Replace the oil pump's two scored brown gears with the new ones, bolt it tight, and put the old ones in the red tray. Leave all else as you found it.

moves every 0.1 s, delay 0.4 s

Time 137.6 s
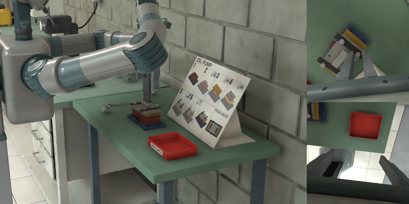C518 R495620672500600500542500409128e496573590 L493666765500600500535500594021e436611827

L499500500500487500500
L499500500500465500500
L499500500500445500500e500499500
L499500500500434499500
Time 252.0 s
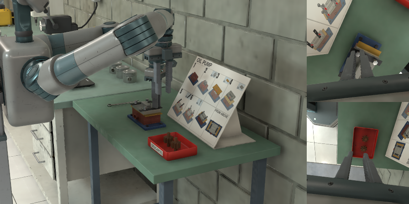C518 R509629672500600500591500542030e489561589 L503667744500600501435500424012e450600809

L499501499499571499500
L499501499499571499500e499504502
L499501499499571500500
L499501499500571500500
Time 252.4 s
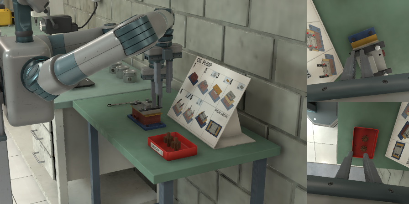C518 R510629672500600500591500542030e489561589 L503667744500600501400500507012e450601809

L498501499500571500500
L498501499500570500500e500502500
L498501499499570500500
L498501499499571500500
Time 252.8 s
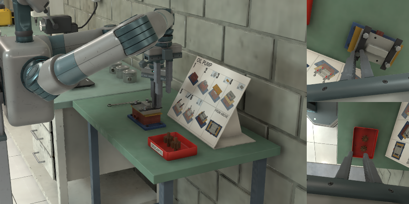C518 R510629672500600500591500542030e489561589 L504667744500600500438500578012e450603810

L498501499499566500500
L498500500500546500500
hold
hold
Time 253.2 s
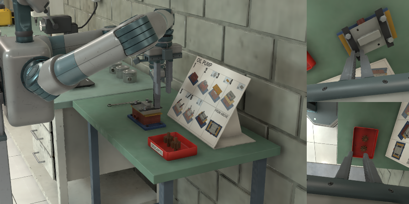C518 R510629672500600500591500542030e489561589 L504667744500600500505500600012e450604810

hold
L498500500
L498500500500500500510
L498500500500500500509
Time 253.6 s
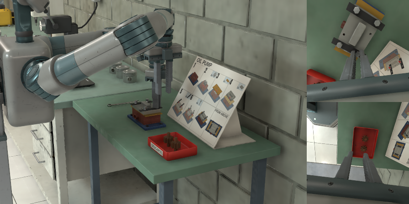C518 R510629672500600500591500542030e489561589 L504667744500600500544500590012e450605810

hold
hold
hold
L499501500500485500500e499497501
L499501500500462500500
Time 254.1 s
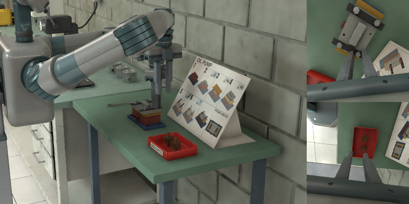C518 R509629672500600500591500542030e489561589 L503667744500600500544500590021e450605810

L499501500500441500500
L499500501500431500500e499496501
L499500501500428500500
L499500501500428500500
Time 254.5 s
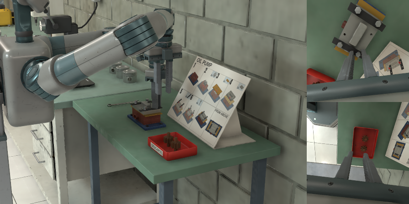C518 R510629672500600500591500542030e489561589 L503667744500600500530500595021e450605810

L499500500500427500500e499495501
L499500500500427500500
L499500500500427500500
L498501500500428500500e500494499
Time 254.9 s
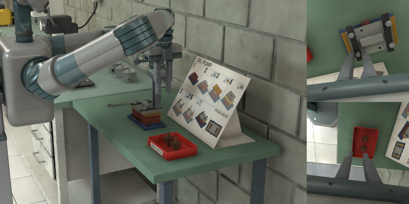C518 R509629672500600500591500542030e489561589 L503667744500600500441500581021e450604810

L498501500500428500500
L499500501501428500500
L499500501500427500500
L499500501500427500500e501496498
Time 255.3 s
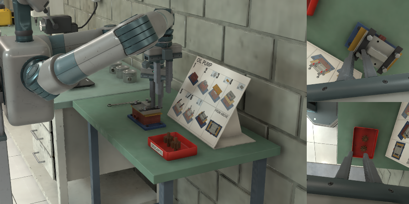C518 R509629672500600500591500542030e489561589 L504667744500600500402500519021e450602810

L499501500500427500500
L498500500500427500500e500493499
L499500500500427500500
L499500501500427500500e499492500
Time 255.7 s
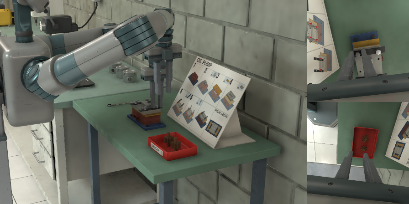C518 R510629672500600500591500542030e489561589 L504667744500600500421500439021e450601809

L498501501500428500500
L498501500500428500500
L499500500500428500500e499494500
L499500500500427500500
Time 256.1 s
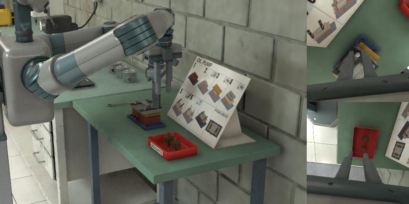C518 R509629672500600500591500542030e489561589 L504667744500600501505501400021e450599809

L499500500500427500500e499490499
L498501500500431500500
L499500500500438500500
L499500501500454499500
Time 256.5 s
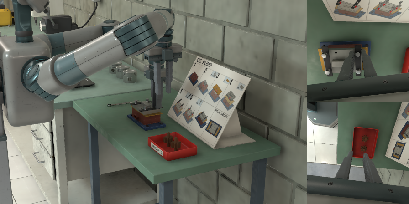C518 R510629672500600500591500542030e489561589 L503667744500600501572501430021e450597809

L499500501500473499500
L499501501500489500479
hold
hold
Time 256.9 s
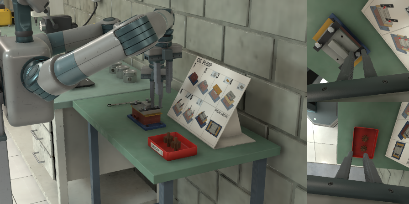C518 R510629672500600500591500542030e489561589 L503667744499600500600501497021e449594808

hold
L499501500499513500500
L499501500499535500500
L499501500499556500500e500505501
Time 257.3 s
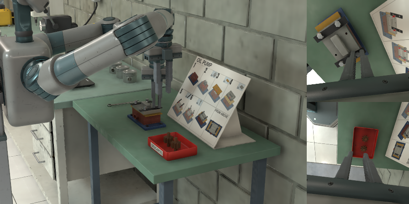C518 R509629672500600500591500542030e489561589 L503667744499600500600501507012e449594809

L499501500500568499500
L499501500500572499500
L499501500500573499500
L499501500500573500500e501506500
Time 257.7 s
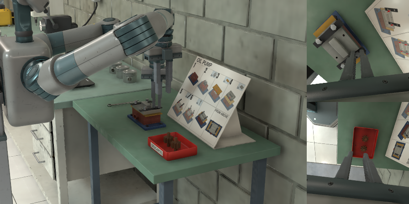C518 R509629672500600500591500542030e489561589 L503667744499600500594501465012e449596809

L499501500500572500500
L499501500500572500500
L499501500500572500500e501504499
L499501500500573500500
